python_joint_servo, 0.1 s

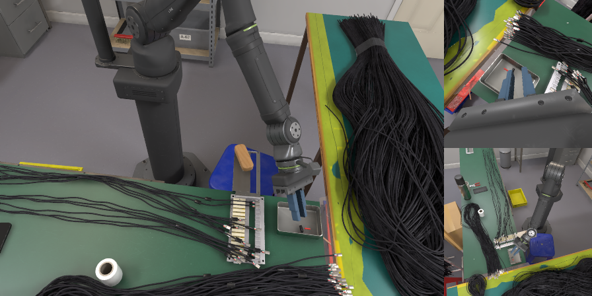R joints 40 56 82 82 -18 90, 531 -517 63, 31 -67 -68, -69 -65 32, 18. Camera 338 -905 793, -4 62 -78, 99 11 4
arm.servo_j([0.695, 0.971, 1.440, 1.427, -0.320, 1.578])
arm.gripper.move(0.018)

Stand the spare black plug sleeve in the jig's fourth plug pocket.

arm.servo_j([0.657, 1.004, 1.414, 1.363, -0.445, 1.932])
arm.gripper.move(0.019)
